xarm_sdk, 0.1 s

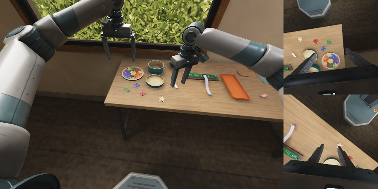R 630 -138 141, 0 0 -100, -48 88 0, 60. L 698 189 234, 0 0 -100, 0 100 0, 128. Camera 135 9 572, 67 8 -74, 11 -99 0
right.set_servo_cartesian([630.3, -138.0, 141.2, -180.0, -0.3, -151.5])
right.set_gripper_position(398)
left.set_servo_cartesian([697.9, 189.4, 234.1, 179.9, -0.1, -180.0])
left.set_gripper_position(850)

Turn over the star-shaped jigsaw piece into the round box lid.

right.set_servo_cartesian([621.3, -85.6, 97.2, -179.8, 0.1, -140.5])
left.set_servo_cartesian([697.7, 189.5, 234.1, 180.0, -0.1, -180.0])
